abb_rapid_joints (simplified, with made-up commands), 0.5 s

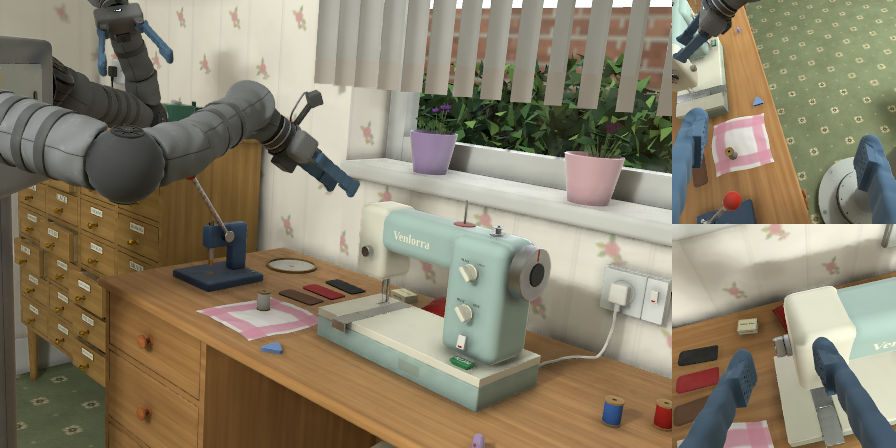R joints 77 22 -75 99 -157 68 26, 676 74 315, 68 49 -54, 59 -81 2, 50. L joints 52 61 33 142 -94 133 -39, 236 256 514, 44 -65 -61, -89 -37 -25, 124. Camera 635 -1265 527, 3 98 -21, 100 -1 7
T_ROB_R: MoveAbsJ [77.5,22.3,-74.9,98.5,-156.7,67.6,26.1], v10, fine, tool0;
T_ROB_R: g_MoveTo 49.7;
T_ROB_L: MoveAbsJ [51.7,61.0,33.0,141.8,-94.1,132.7,-38.5], v10, fine, tool0;
T_ROB_L: g_MoveTo 124.0;

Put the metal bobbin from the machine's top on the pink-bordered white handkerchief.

T_ROB_R: MoveAbsJ [80.1,24.5,-71.5,86.3,-158.0,67.0,26.3], v300, fine, tool0;
